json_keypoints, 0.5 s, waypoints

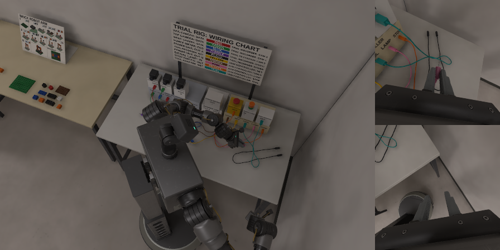R 391 -343 209, 34 16 -93, 42 -91 0, 35. L 541 100 162, 57 -34 -75, -51 -86 0, 12. Base. Camera -65 -499 1874, 18 44 -88, 92 -39 -1
{"right": {"points": [350.2, -361.3, 320.3, 379.6, -317.7, 209.0, 402.8, -367.5, 209.1]}, "left": {"points": [472.4, 141.0, 251.6, 532.9, 86.7, 161.9, 549.1, 114.1, 161.9]}, "base": [0.0, 0.0, 0.000]}

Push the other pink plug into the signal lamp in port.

{"right": {"points": [350.2, -361.3, 320.2, 379.7, -317.8, 208.9, 402.8, -367.6, 209.1]}, "left": {"points": [483.7, 141.7, 262.3, 557.4, 135.3, 167.4, 556.4, 155.2, 167.3]}}
